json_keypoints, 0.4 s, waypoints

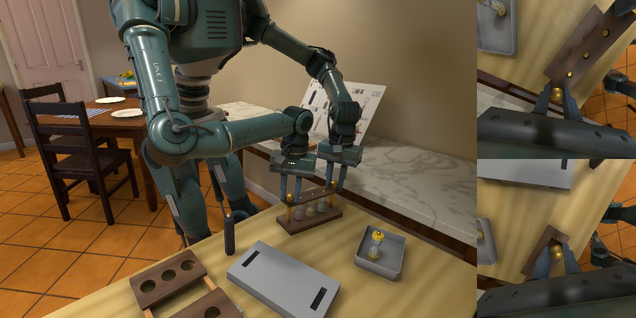R 366 -89 106, 0 -2 -100, -98 -19 0, 24. L 455 44 105, 0 0 -100, -99 16 0, 24. Base. Camera 550 -672 483, -46 79 -41, 86 51 -1
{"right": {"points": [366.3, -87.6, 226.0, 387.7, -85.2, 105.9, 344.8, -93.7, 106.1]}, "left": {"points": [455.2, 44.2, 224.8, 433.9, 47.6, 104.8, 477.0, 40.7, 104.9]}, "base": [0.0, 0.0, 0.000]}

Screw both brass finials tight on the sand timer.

{"right": {"points": [364.4, -86.7, 225.2, 393.5, -86.3, 105.3, 336.1, -91.7, 105.2]}, "left": {"points": [456.0, 44.8, 223.9, 427.2, 52.5, 104.2, 483.0, 37.8, 103.7]}}
